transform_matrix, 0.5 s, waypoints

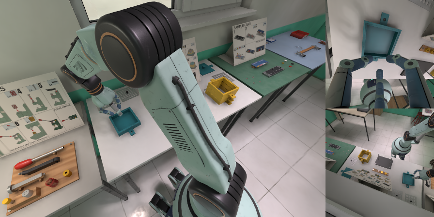R 457 -21 130, -14 -21 -97, -53 -81 25, 36, tips 0 -26 147, 23 13 147, -23 13 147. Base. Camera 27 150 631, 41 -50 -77, -77 -63 0
matrix: 0.837 -0.529 -0.141 0.457 -0.548 -0.811 -0.207 -0.021 -0.005 0.251 -0.968 0.130; gripper: 0.036; thumb: 0.000 -0.026 0.147; index: 0.023 0.013 0.147; middle: -0.023 0.013 0.147
base: 0.000 0.000 0.000

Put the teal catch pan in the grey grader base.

matrix: 0.964 -0.256 -0.077 0.481 -0.267 -0.928 -0.261 0.011 -0.004 0.272 -0.962 0.068
